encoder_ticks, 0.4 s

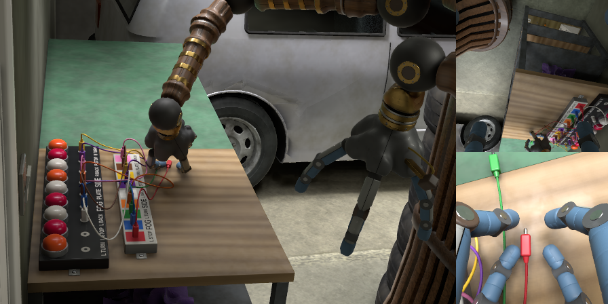R joints 42 85 -127 94 70 -96 -57, 594 -443 34, -20 -66 -72, -52 70 -49, 48, tips 0 -34 179, 33 0 179, 0 33 179, -35 0 179. L joints 99 97 -84 143 -75 78 102, 395 367 322, 5 -20 -98, 53 83 -15, 195, tips 0 110 179, 110 0 179, 0 -110 179, -110 0 179. Torso joints 452. Base. Camera 891 1336 885, -23 -88 -42, -97 21 10
2522,3019,604,3121,2843,954,1394,48,0,-34,179,33,0,179,0,33,179,-35,0,179,3169,3151,1091,3677,1197,2932,3211,195,0,110,179,110,0,179,0,-110,179,-110,0,179,452,0,0,2048

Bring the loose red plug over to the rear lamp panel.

2524,3018,603,3129,2843,950,1400,48,0,-34,179,34,0,179,0,34,179,-34,0,178,3169,3151,1091,3677,1197,2932,3211,195,0,110,179,110,0,179,0,-110,179,-110,0,179,453,0,0,2048
